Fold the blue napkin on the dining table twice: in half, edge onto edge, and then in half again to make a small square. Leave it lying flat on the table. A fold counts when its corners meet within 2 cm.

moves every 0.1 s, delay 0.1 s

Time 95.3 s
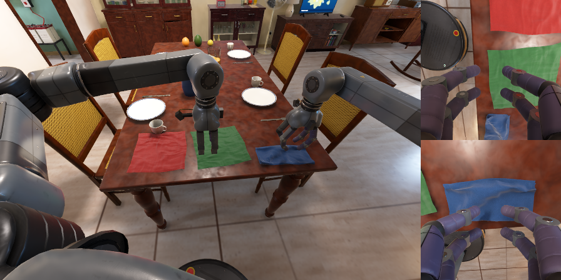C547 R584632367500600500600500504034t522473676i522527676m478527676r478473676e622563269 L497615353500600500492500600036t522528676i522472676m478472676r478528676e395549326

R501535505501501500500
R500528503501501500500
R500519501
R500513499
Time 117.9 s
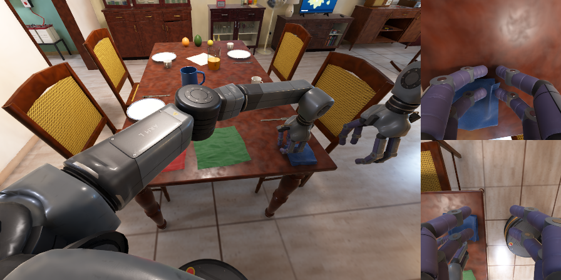C547 R630614344500600500509500400065t522458676i522542676m478543676r478458676e640557239 L589647378499599516492484598012t522517675i522485675m478484675r478516675e492562331

Lt500499501i500498501m500500501r500500501
Li500499500m500499501
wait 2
L500501499t500495500i500505500m500503501r500495500
L500501498
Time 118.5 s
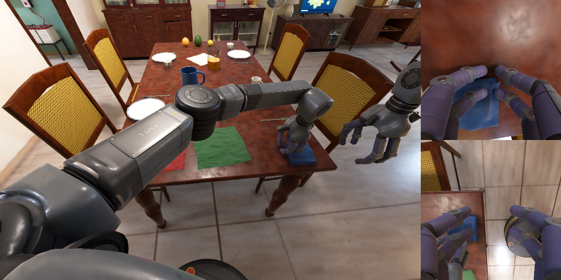C547 R630614344500600500509500400065t522458676i522542676m478543676r478458676e640557239 L589647378499599516492484598011t522515676i522485676m478486675r478516676e492562331

L500501498t500495500m500504501r500495500
L500501498t500495500i500505500m500504501r500494500
L500501497t500495500i500505500m500504500r500495500
Lt500495500i500505500m500505500r500494500
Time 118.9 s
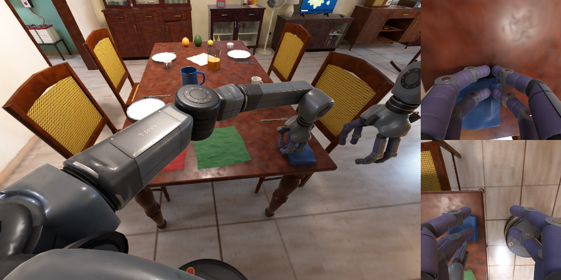C547 R630614344500600500509500400065t522458676i522542676m478543676r478458676e640557239 L589647377499599516492484598000t522509676i522490676m478491676r478510676e492562331

L500501499t500494500i500505500m500505500r500493499
Lt500494499i500506499m500505500r500492499
Li500507499m500501499r500496498
Lt500494497i500509496m500507497r500490496
Lr500489495
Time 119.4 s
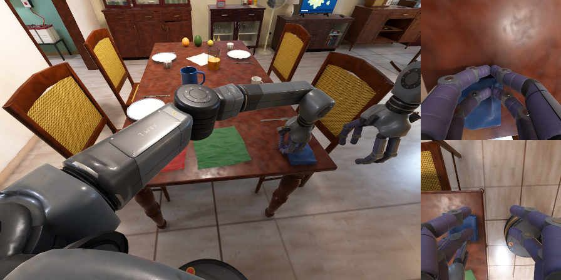C547 R630614344500600500509500400065t522458676i522542676m478543676r478458676e640557239 L589647377499599516492484598000t522506677i522491677m478492676r478510678e491562331

Li500509496
Lt500494497
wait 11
L500499499
L500496498
L500496498
L500497498r500490496
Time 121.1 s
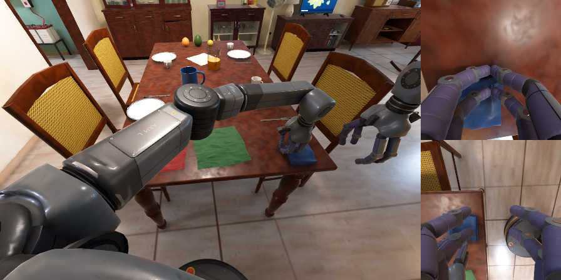C547 R630614344500600500509500400065t522458676i522542676m478543676r478458676e639557238 L589646376499599516492484598000t522506677i522491677m478492677r478509678e491562331

L500498499m500508497
hold
hold
hold
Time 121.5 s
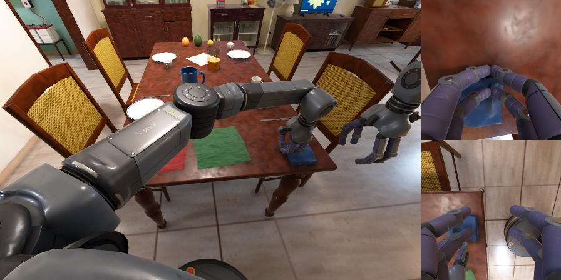C547 R630614344500600500509500400065t522458676i522542676m478543676r478458676e640557239 L589645376499599516492484598000t522506677i522491677m478492677r478509678e491561331

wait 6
L499497499t500494498i500508497m500507497r500491496
L499494498t500502499i500501498m500500499r500498498
L500491499t500514500i500489499m500488500r500511499
L500488499499500500500t500517499i500481499m500481500r500518499
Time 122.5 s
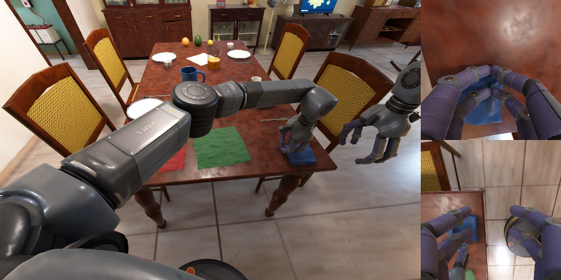C547 R630614344500600500509500400065t522458676i522542676m478543676r478458676e640557239 L589643375499599516492484598000t522510676i522490676m478490676r478510677e490560332

L499484500497500500500t500518500m500481500r500519500
L497480502496500500500m500488500
L494476503495500500500t500506500
L490474503495500500500
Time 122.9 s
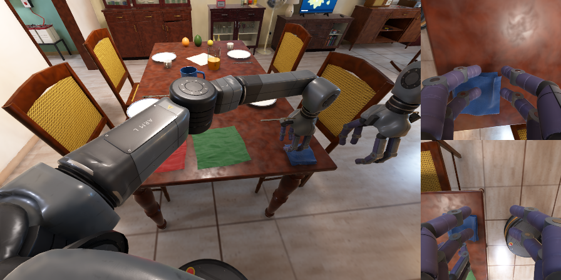C547 R630614344500600500509500400065t522458676i522542676m478543676r478458676e639557239 L588635376499599511492489599035t522527676i522473676m478472676r478528677e489557332

L486478504495500499500
L484483505495500499500
L486488505494500500500
L489492504494500500500
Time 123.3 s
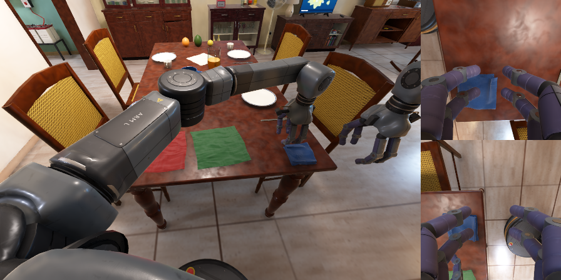C547 R630614344500600500509500400065t522458676i522542676m478543676r478458676e640557238 L582627377500600503492497600037t522528676i522472676m478472676r478529677e484555335

hold
hold
L500500500
hold
hold
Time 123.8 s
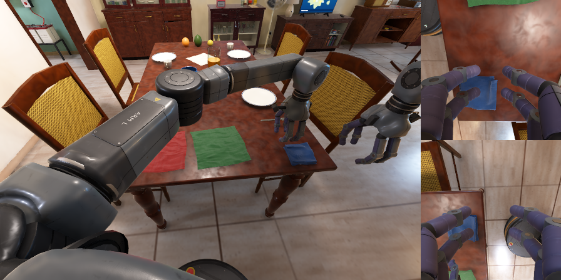C547 R630614344500600500509500400065t522458676i522542676m478543676r478458676e640557239 L580626378500600500492500600037t522528676i522472676m478472676r478529677e483555336

hold
L493492496
L486483492
L479479488
L473480483
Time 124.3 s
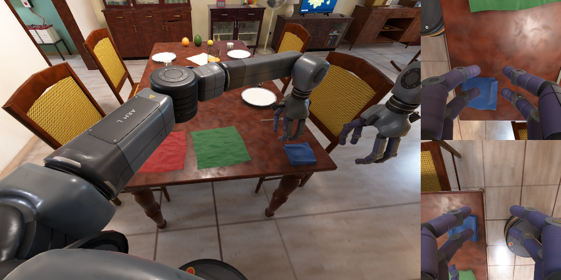C547 R630614344500600500509500400065t522458676i522542676m478543676r478458676e639557239 L576621376500600500492500600037t522528676i522472676m478472676r478529677e475552339

L468483480
L467487478
L469491479
L472494481
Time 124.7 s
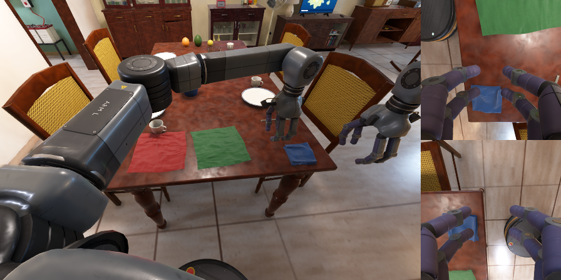C547 R630614344500600500509500400065t522458676i522542676m478543676r478458676e640557239 L563615367501600501492499600037t522528676i522472676m478472676r478529677e457549343

L478497485
L484499489
L492500494
hold
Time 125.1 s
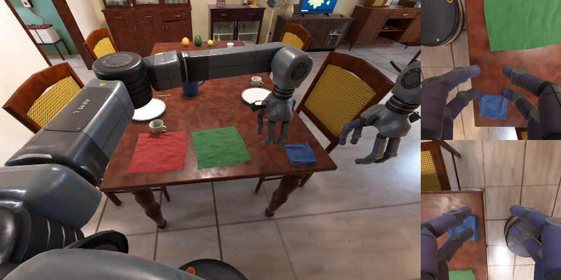C547 R630614344500600500509500400065t522458676i522542676m478543676r478458676e640557239 L555613362501600501492499600037t522528676i522472676m478472676r478529677e450548343

L500500499
hold
hold
hold
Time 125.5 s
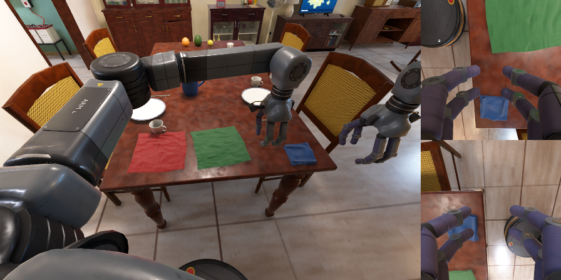C547 R630614344500600500509500400065t522458676i522542676m478543676r478458676e639557239 L554613361500600500492500600037t522528676i522472676m478472676r478529677e449548343

hold
hold
hold
hold
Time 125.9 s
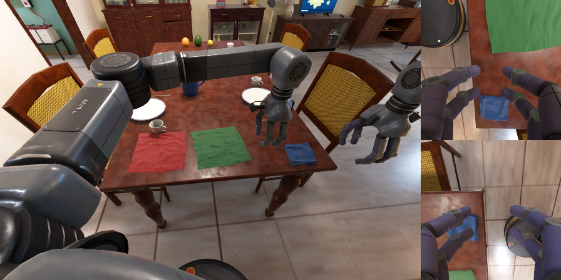C547 R630614344500600500509500400065t522458676i522542676m478543676r478458676e640557239 L554614361500600500492500600037t522528676i522472676m478472676r478529677e449548343

hold
hold
hold
hold
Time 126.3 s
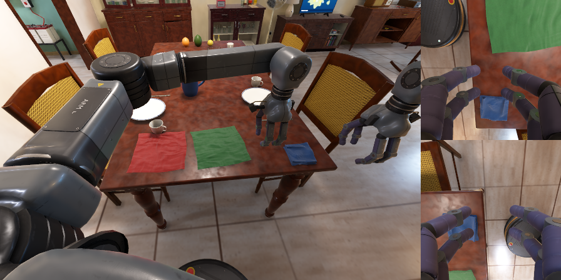C547 R630614344500600500509500400065t522458676i522542676m478543676r478458676e640557239 L554614361500600500492500600037t522528676i522472676m478472676r478529677e450548343

done
